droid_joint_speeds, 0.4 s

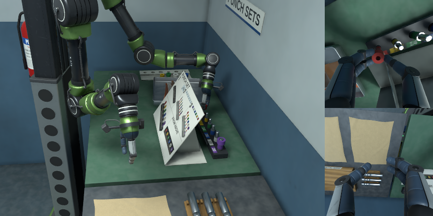R joints 44 -7 138 -15 -94 -162, 307 -478 1098, 0 0 -100, -37 93 0, 34, tips 0 -26 146, 12 25 147, -12 25 147. L joints 3 23 69 40 -102 79, 591 182 921, 0 -1 -100, -21 -98 1, 19, tips 0 19 145, 12 -18 146, -12 -17 146. Torso joints 759. Base. Camera 453 -1310 1798, -5 85 -52, 100 8 4

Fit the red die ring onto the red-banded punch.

[0.00, 0.00, 0.00, 0.00, 0.00, 0.00, 0.73, 0.000, 0.000, 0.000, 0.000, 0.000, 0.000, 0.000, 0.000, 0.000, 0.00, 0.00, -0.05, -0.01, 0.03, -0.03, 0.97, 0.000, 0.000, 0.000, 0.000, 0.000, 0.000, 0.000, 0.000, 0.000, 0.000, 0.000, 0.000, 0.000]
